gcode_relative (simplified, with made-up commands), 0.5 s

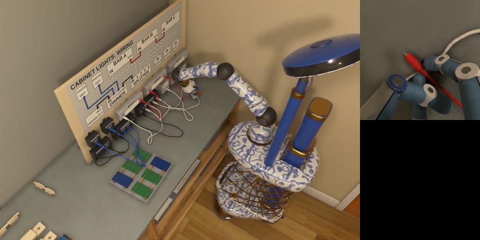R 563 -80 18, -27 -50 -82, 38 73 -57, 25, tips 0 29 103, 14 6 146, -15 7 146. Base. Camera -148 1131 1360, 38 -54 -76, -82 -57 0

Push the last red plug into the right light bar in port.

G91 G1 X0.0 Y0.0 Z0.0 A0.0 B0.0 C0.0 S14.4
M100 (index) -20.6 -9.9 -16.3
M100 (middle) 18.9 -10.4 -11.1
